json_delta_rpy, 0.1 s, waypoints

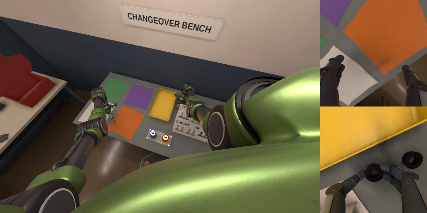R 502 -404 28, 2 -1 -100, 51 -86 2, 32, tips 0 -25 145, 12 23 146, -12 25 147. L 600 219 124, 0 0 -100, -100 0 0, 126, tips 0 75 145, 12 -74 147, -12 -74 147. Base. Head -22 62. Camera 96 -26 981, 43 -17 -89, -37 -93 0

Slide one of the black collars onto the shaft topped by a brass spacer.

{"right": {"position": {"x": 24.6, "y": 3.5, "z": 50.7}, "rotation": {"roll": -0.5, "pitch": -5.4, "yaw": -8.5}, "grip": 0.14, "thumb": {"thumb_x": 0.0, "thumb_y": 11.5, "thumb_z": -3.5}, "index": {"index_x": 0.0, "index_y": -7.7, "index_z": -2.0}, "middle": {"middle_x": 0.0, "middle_y": -10.7, "middle_z": -3.1}}, "left": {"position": {"x": -0.5, "y": 0.4, "z": 0.0}, "rotation": {"roll": 0.0, "pitch": -0.1, "yaw": 0.0}}, "base": {"forward": -0.1, "left": 0.5, "turn_left": 0.0}, "head": {"pan": -0.2, "tilt": -0.1}}
